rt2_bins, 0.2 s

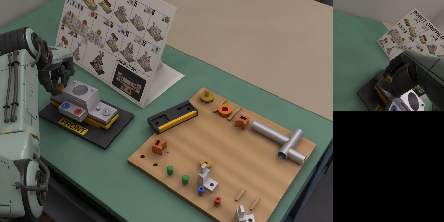R 647 307 86, 0 1 -100, 99 15 0, 14, tips 20 38 148, 31 68 149, 7 75 150, -14 51 68. Base. Camera 15 -265 819, 64 25 -73, 35 -93 -1

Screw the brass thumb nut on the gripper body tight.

0 128 128 128 128 128 86 255 128 128 128 128 128 128 128 128 128 128 128 128 128 128 128
